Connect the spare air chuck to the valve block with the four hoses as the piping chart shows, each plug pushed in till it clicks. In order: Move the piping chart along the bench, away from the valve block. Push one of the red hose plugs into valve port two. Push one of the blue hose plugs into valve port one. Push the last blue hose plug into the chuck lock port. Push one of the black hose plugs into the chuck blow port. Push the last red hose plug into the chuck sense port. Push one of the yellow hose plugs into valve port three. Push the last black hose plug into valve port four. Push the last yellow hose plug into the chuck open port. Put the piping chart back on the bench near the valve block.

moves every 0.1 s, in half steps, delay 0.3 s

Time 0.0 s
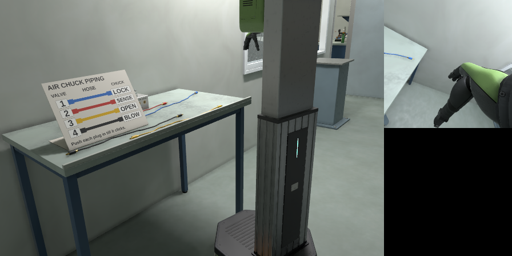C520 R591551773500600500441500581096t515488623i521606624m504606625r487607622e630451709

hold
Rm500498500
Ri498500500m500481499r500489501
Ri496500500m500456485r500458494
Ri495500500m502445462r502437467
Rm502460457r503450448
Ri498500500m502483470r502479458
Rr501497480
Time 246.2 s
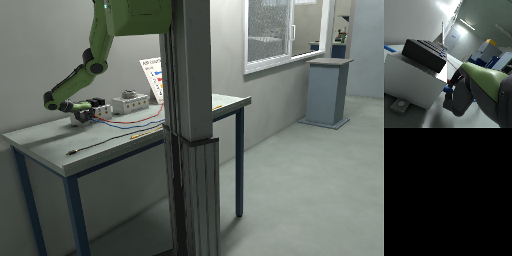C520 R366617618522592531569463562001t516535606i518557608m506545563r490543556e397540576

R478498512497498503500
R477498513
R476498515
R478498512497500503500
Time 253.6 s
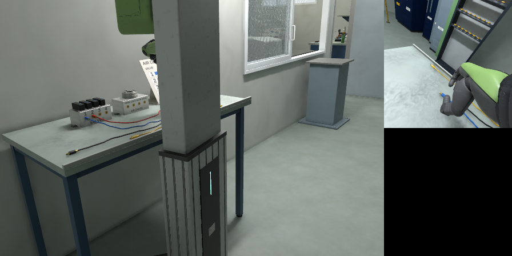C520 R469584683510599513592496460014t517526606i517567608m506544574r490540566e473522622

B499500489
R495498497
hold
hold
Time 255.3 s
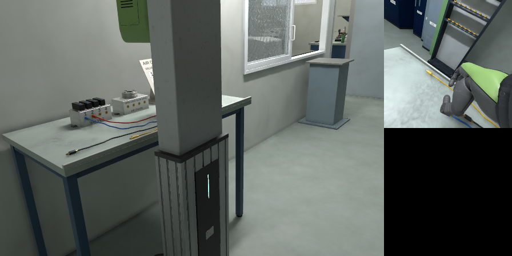C520 R490594682511599512586497450014t517526606i517567608m506544574r490540566e484529621

R500534500e504546501
R500520500e504530501
hold
hold
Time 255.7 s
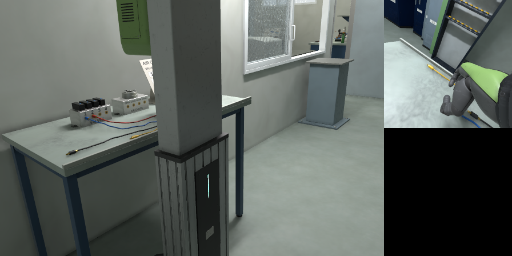C520 R490603682511599512586497450014t517526606i517567608m506544574r490540566e484539621

hold
R499500498
hold
R501506496505500496500
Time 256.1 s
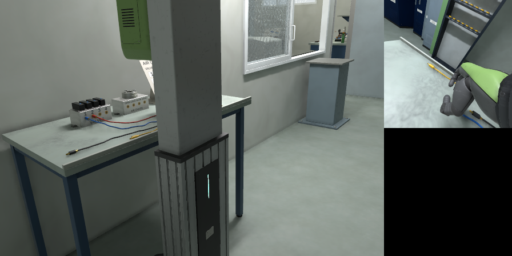C520 R490604682511599512586496450014t517526606i517567608m506544574r490540566e485543621

R502514487513502494500
R505526471522504489500
R507532456530504488500
R508546441528506489500
R508558434521510493500
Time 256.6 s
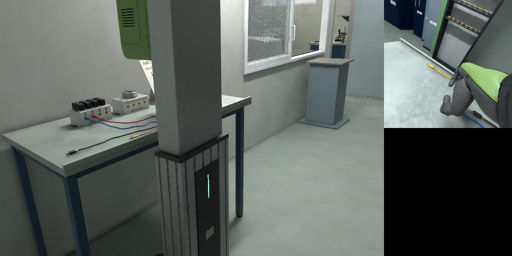C520 R490606681514598516586496449014t517526606i517567608m506544574r490540566e486546619

R505558450508512498500
R501546477496510499500
R498526494494508500500
R498510501
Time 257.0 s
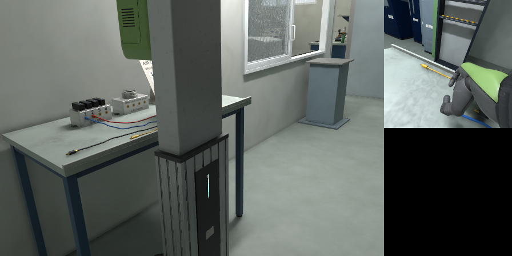C520 R492614671522592533584500445014t517526606i517567608m506544574r490540566e495557608

R498502501498500501500
hold
hold
R500508500
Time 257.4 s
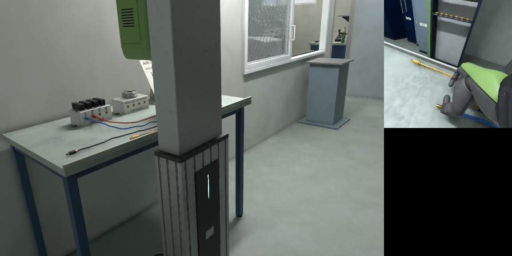C520 R492621668524592530580499440014t517526606i517567608m506544574r490540566e493558607

R501516502503500501500
R500518500503498503500
R500518500
R499520498
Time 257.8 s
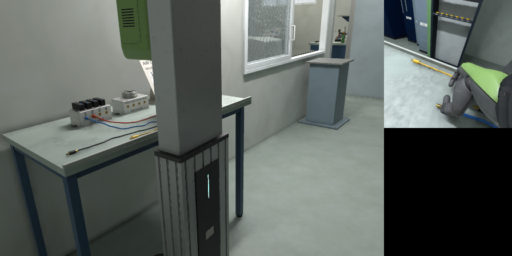C520 R492621668523593529581499441014t517526606i517567608m506544574r490540566e492557607

R501522497499500503500t499503501i500496500
R504522499i500495500
Rt498502502
Ri501495500
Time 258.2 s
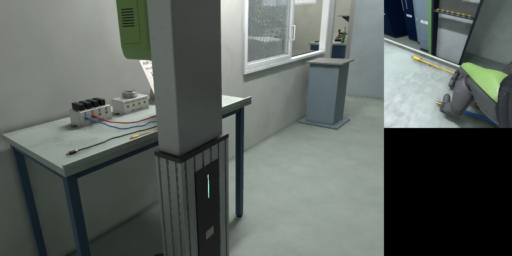C520 R492624668521593532581502441013t519528605i517567608m506544574r490540566e491558607

Rt497500504i500495500
Rt497500504i501495500
Rt497501504i501495500
Rt497501504i501495500
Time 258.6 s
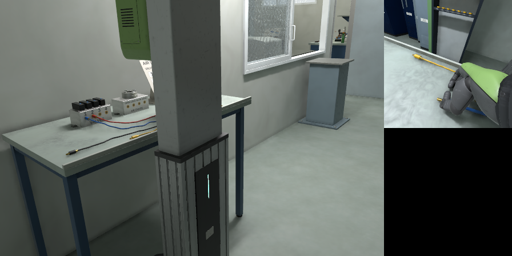C520 R490624669519592533581504441005t521533602i518562608m506544574r490540566e490557607

Rt496500504i500495500
Rt496500504i500495500
hold
Rt496500504
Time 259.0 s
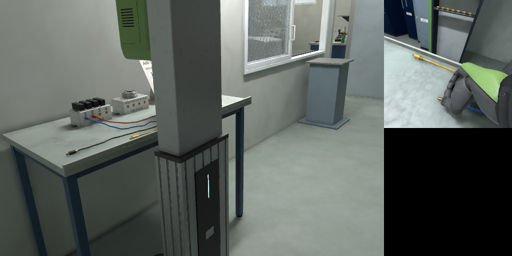C520 R490624669520593533581504441000t521538602i519555608m506544574r490540566e490557607

Rt496500504
R513508494
R513500494494500496500t496501503
R513486494494500494500t497499502
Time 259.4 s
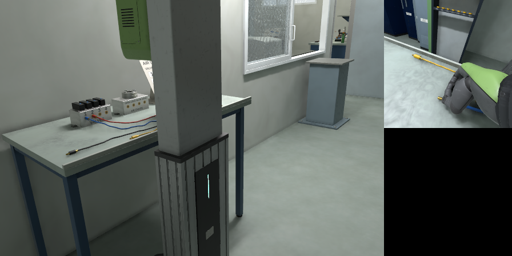C520 R491624669520593532581503441000t521541603i519553609m506544574r490540566e490557607

R510472492496500493500t497500500i501495496
R506456494502500493500m500500497r500500497
R503450495506498494500i501496497
R501466497m500500497r500500497
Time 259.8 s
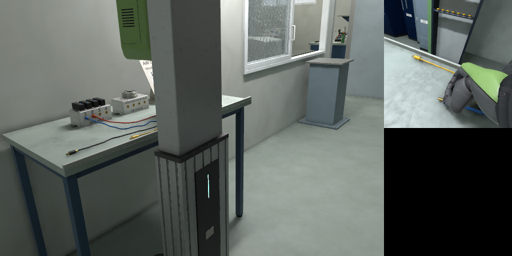C520 R491624669521593530581501441000t519542606i519553610m506544574r490540566e491558607

Rt500501500m500500497r500501498
Rr500501498
hold
hold
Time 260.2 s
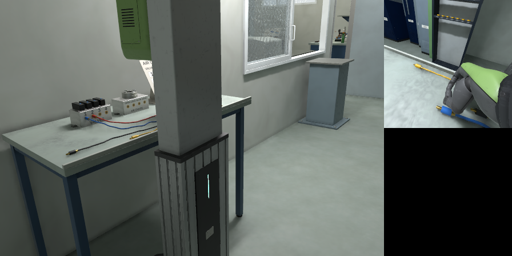C520 R492615668524591533581499442000t518541605i519552608m506544571r490541563e496558606

hold
R502500499
R502500499
hold
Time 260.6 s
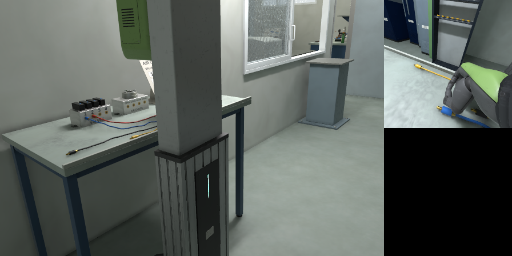C520 R492615668524591533581499442000t518541605i519552608m506544569r490542561e496558606

Rt499500500
hold
Ri501497498
R500498500503498501500t499499501i500499499
R501494497508496499500t499494502i499506500m500500502r500499502
R501502497507498502500t499488501i498514500m500499504r500499504
R502522499499506503500t500487502i498515500m500500505r500499505
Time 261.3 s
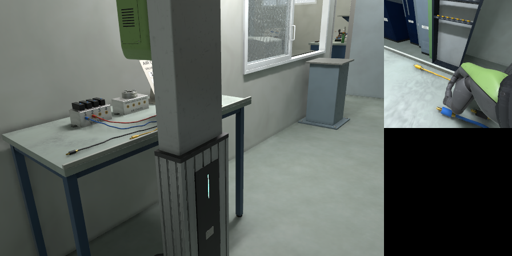C520 R492615668525591533581499442000t518540605i519552608m506544569r490541561e496558606

R500534500492510502500m500500503
R497530499490508501500t500496500m500500502
R497518499
R497508499496502501500
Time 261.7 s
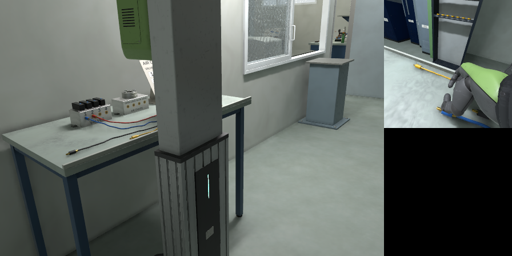C520 R493617668524591534581501441011t517528607i517566608m506543573r490540565e497558605

hold
R499500498500500500500
hold
hold
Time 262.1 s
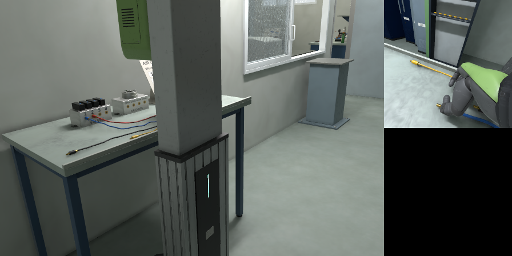C520 R493621667525592529579498439015t517526607i517568608m506543574r490540566e492557607

R501506502501502502500
R501514502
R498518501
R498518501501500502500
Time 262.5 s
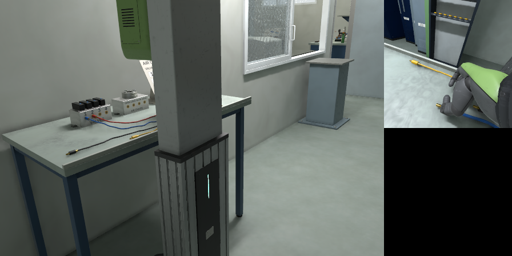C520 R492621667525592530579498439015t517526607i517568608m506543574r490540566e492557607

R500520500
R503524497501498502500t500503501i501495500
hold
R508520498t498501503i501495500
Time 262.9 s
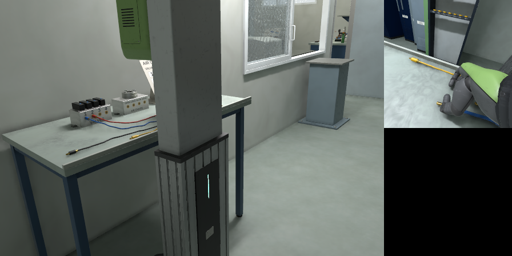C520 R492623668523592530578501438013t518528605i517568608m506543574r490540566e490557608

Rt497500503i501495499
Ri501495500
Rt497499504i500495500
Rt497500504i500495500
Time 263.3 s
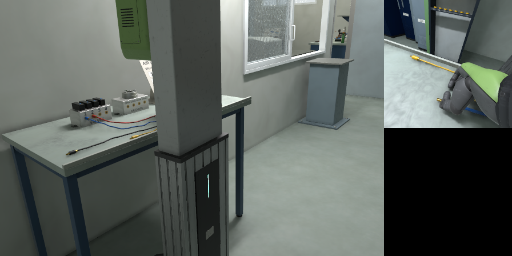C520 R490624668521592532579503439005t521533603i518563608m506543574r490540566e490557608

Rt497501504i500495500
Rt497501504i501495500
Rt496500504i500495500
Rt496500504
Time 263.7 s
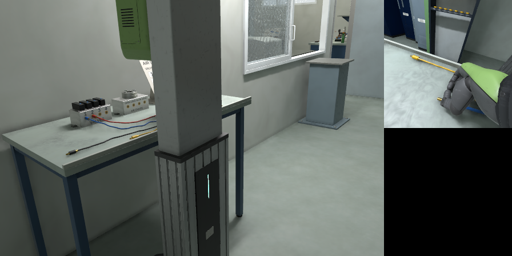C520 R490624668521592532579503439000t521537603i519556608m507543574r490540566e490557608

Ri500498499
Rt496500503
R513508494t496501503
R511500494494500496500
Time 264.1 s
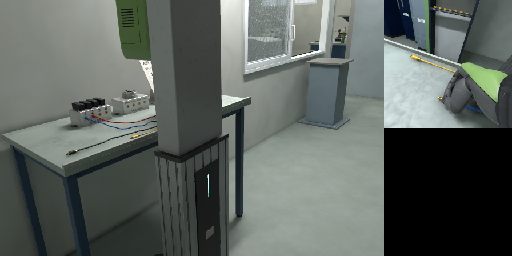C520 R491624668522592532579503438000t521541603i519553609m507543574r490540566e490557608

R511486494494502494500t496501503
R509472495498502492500t497499500i501496497m500500499r500500499
R507456496504498492500t499500499i501495497m500500497r500500497
R503450495509494495500
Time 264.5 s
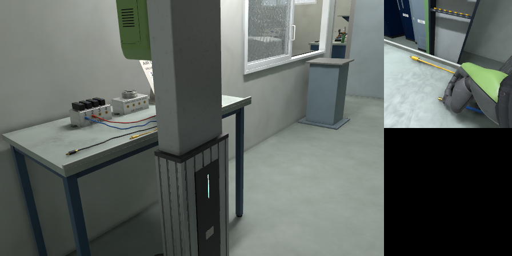C520 R491624668523592531579501438000t520542605i519553609m507543574r490540566e490557608

R501466496m500500497r500500497
Rm500500497r500501498
Rr500501498
Rm500500498
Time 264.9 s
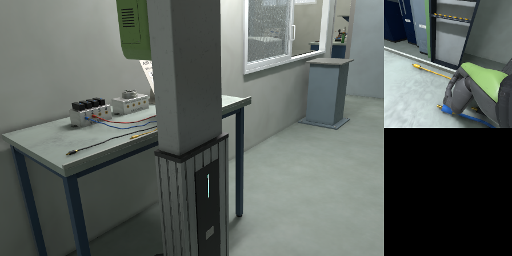C520 R492617668525591533580500439000t518541605i519552608m507543572r490540564e495558606

R500502500
R492510502497500503500t499497501i500501499m500500501r500500501
R482520508492500507500t499490503i499510500m500500502r500499503
R472524511488500508500t499486501i498515499r500499505
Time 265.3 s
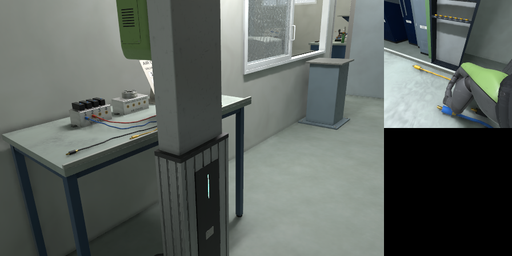C520 R492615668526590534580500440000t518541605i519552608m507543569r490541561e496558606

R471522509488500508500t499488501i498514500m499500502
R480514502t500494500i499507500m499500504
Rt500498500
hold
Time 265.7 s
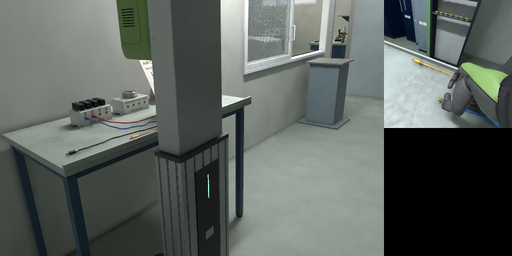C520 R488619669522593528580500440009t517530607i518564608m507543570r490540565e490557608

R501500502500500500500
hold
hold
hold
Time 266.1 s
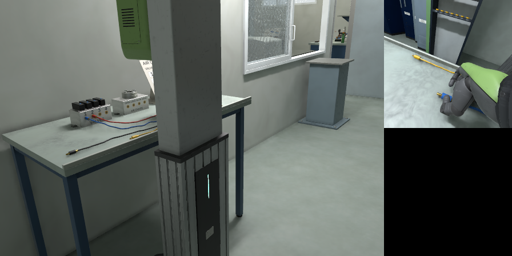C520 R487620669520594527580500440014t517526607i517568608m506543574r490540566e487556609

hold
B498500497
B492500491
B487500486
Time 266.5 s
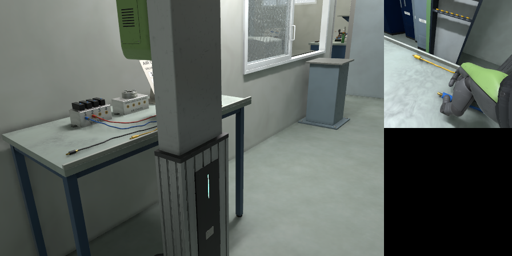C520 R487620669520594526580500440014t517526607i517568608m506543574r490540566e487555610

R503498497 B490500489
hold
hold
hold
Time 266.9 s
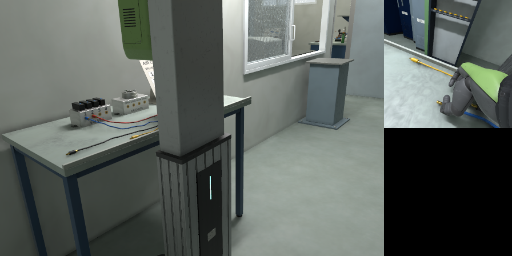C520 R491621668521594526579500438014t517526607i517568608m506543574r490540566e491555608

hold
hold
hold
hold
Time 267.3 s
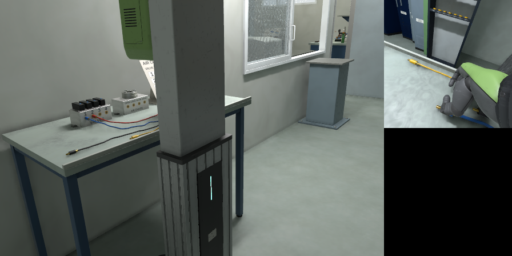C520 R494621667521594526578500438014t517526607i517568608m506543574r490540566e493555607

hold
hold
hold
R498482501497504499500
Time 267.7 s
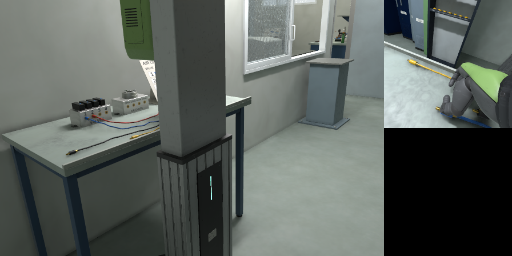C520 R494620667521594526578500438014t517526607i517568608m506543574r490540566e493555607

R492472503495506498500
R493492505498504501500
R496524501501500502500
R501526497
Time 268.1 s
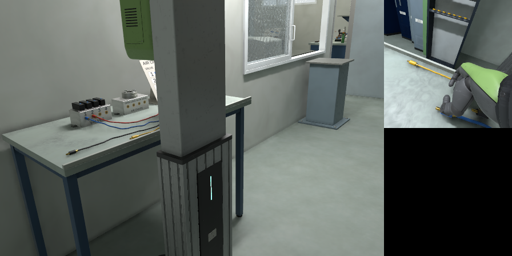C520 R494618667522594525577499436014t517526607i517568608m506543574r490540566e492555607

hold
R500500500500500500500
hold
hold
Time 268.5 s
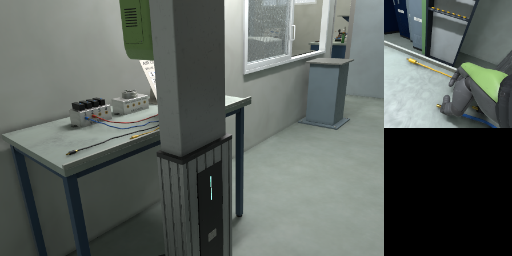C520 R493621667521595524577500436014t517526607i517568608m506543574r490540566e491554608

hold
hold
R500508500501498502500
R500516500501496502500
R499522498501496504500
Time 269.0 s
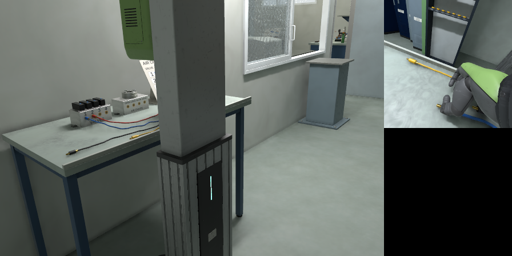C520 R493621667521595524577500436014t517526607i517568608m506543574r490540566e490554608

R498520501
R500520500501498504500
R501522497t500503501i501496500
R503522497t499503502i501495500
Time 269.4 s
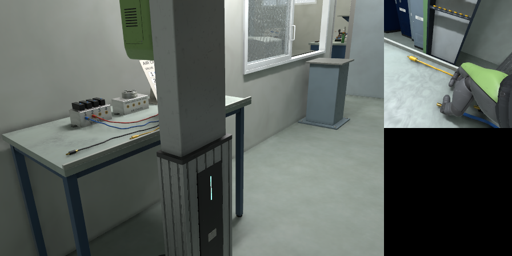C520 R493623667519595525578501437014t517526607i517568608m506543574r490540566e490555608

R507520495497500499500i500495500
R511520494t498500503i500495500
Ri500495500
Rt498499504i501495500
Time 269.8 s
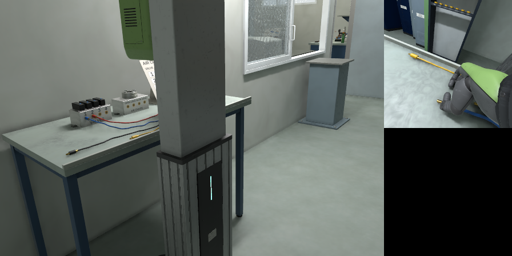C520 R492624668516595527578504438007t519532603i518565608m506543574r490540566e489554608

Rt498500504i501495500
Rt498501504i501494500
Rt498501504i500494500
Rt498500504i501495499
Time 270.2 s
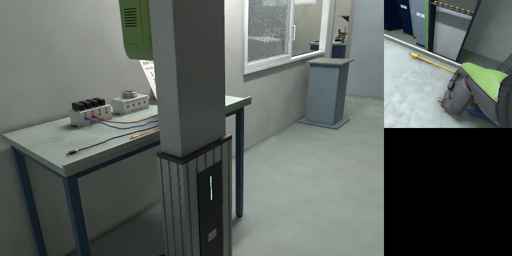C520 R491624668516595528578505438001t519535602i518559608m506543574r490540566e489554608

Rt497499504i500497499
Rt497499503
Rt497500503
R510510492t498500503
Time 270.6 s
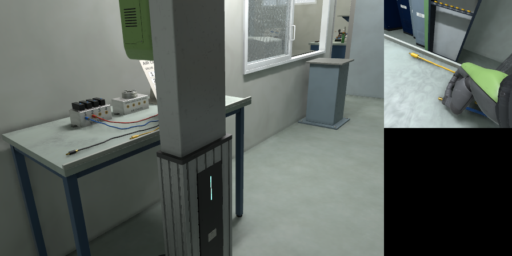C520 R491624668516595528578505438000t520540603i519553608m506543574r490540566e489554608

R510500492494500496500t498501503
R508486493494502494500
R506472494494502494500t498498501
R504454494495504493500t499500500i501496498m500500498r500500498
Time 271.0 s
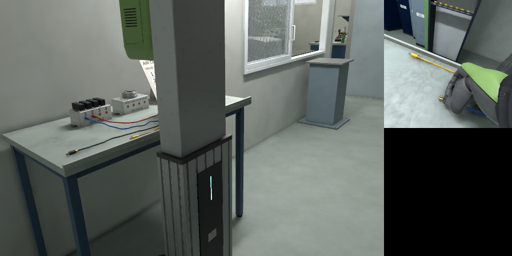C520 R492624668516595528578505438000t520542603i519553609m506543574r490540566e489554608

R502450495497504492500m500500497r500500497
R501466497499502496500i501496498m500500497r500500497
R502488499m500500497r500500497
Rr500501498
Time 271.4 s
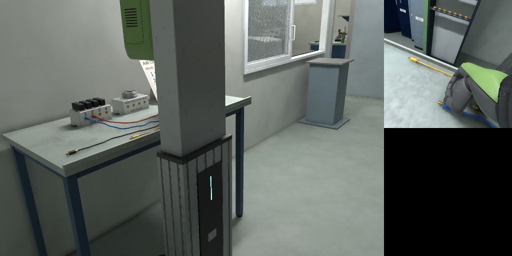C520 R493620667520595524578499437000t518541605i519553609m506543574r490540566e491554608

Rm500500498r500501498
hold
R501496497506498500500t500497501i500502499m500500501r500500501
R502496499513496500500t499491502i498510499m500500502r500499503
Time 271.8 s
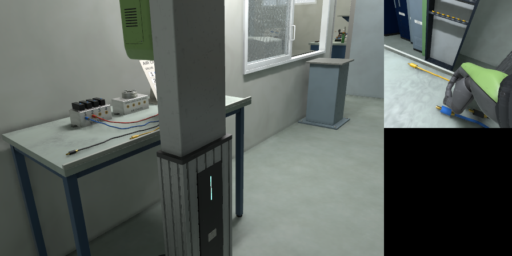C520 R493615667522595523577497436000t518541605i519552609m506543570r490541562e492554609

R504510499t499488500i498514499m500500505r500499505
R503528497503500501500t499488500i498512500m500499503
R499532496494504502500t500493500m500500502
R497526497492504503500m500501501
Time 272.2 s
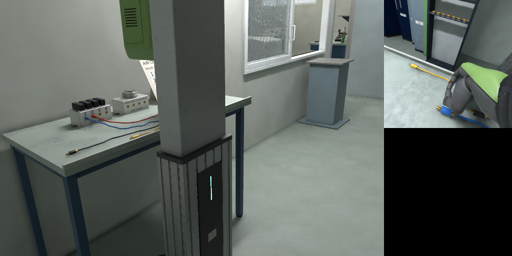C520 R493615667522594526578499437000t518540606i519553608m506543569r490541562e494555607

R497514499494502502500i500501500m500501501
hold
hold
hold
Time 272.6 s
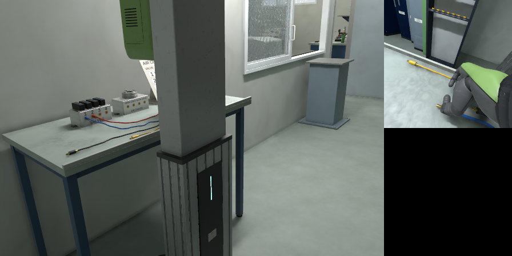C520 R493620667521594525577500436014t517527606i517567608m506543573r490540566e492555607

R501508502500504500500
R499514503503508501500
R498518501
R500518500503500503500
